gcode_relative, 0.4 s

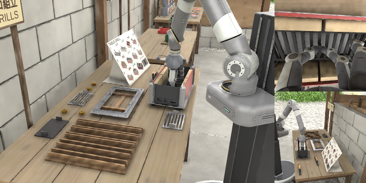R 128 -460 84, -5 -7 -100, -61 -79 9, 3, tips 0 -16 175, 30 94 176, 0 10 178, -30 94 177. Base. Camera 826 925 724, -30 -86 -41, -95 32 1

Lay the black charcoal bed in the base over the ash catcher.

G91 G1 X0.1 Y-0.4 Z-0.3 A0.0 B0.0 C0.0 S8.2
M100 (thumb) 0.0 -29.7 13.6
M100 (middle) 0.0 42.6 26.9
